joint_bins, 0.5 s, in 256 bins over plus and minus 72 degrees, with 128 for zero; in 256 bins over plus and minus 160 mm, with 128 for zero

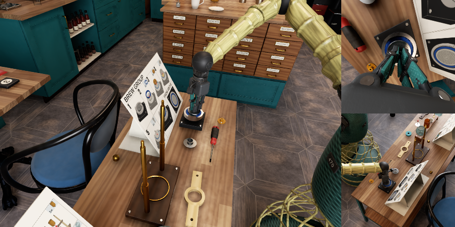R joints 135 59 33 120 101 65 3, 622 -355 86, 2 0 -100, 71 -70 1, 9. Torso joints 499. Camera 613 496 718, 12 -77 -63, -98 -17 3

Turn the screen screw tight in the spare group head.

132 122 122 129 132 122 226 1 128
